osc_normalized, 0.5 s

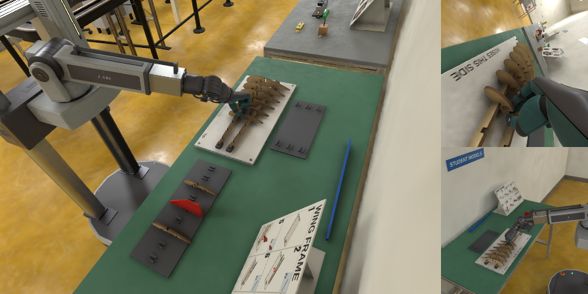R 662 262 29, 39 -6 -92, 11 99 -2, 8, tips 14 35 122, 24 57 122, 6 58 123, -8 28 65, -17 31 56. Base. Camera 1014 -538 794, -36 57 -74, 90 41 -12

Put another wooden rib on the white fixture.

[-0.004, -0.024, 0.180, 0.000, 0.000, 0.000, 0.46, 0.005, -0.015, 0.000, 0.000, 0.040, -0.001, 0.000, 0.036, 0.000, -0.002, 0.014, 0.063, -0.002, 0.005, 0.063, 0.000, 0.000, 0.000]
